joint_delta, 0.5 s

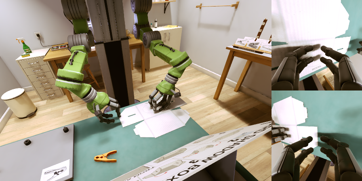R joints 10 -3 84 7 65 -113 117, 539 -161 51, 0 47 -88, 0 -88 -47, 20, tips 18 -18 146, 18 18 146, -18 18 146, -18 -18 146. L joints -3 -4 71 22 62 -107 125, 545 58 22, 0 -47 -88, -1 -88 47, 19, tips 18 18 147, 18 -17 146, -18 -16 146, -18 18 147. Torso joints 645. Base. Camera 975 -194 467, -78 27 -56, 37 93 -7

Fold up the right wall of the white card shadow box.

R491482503517450515500501i500500500m500500500r500500500 L466485504504492525517506i500494503m500493502r500500500 B500500500
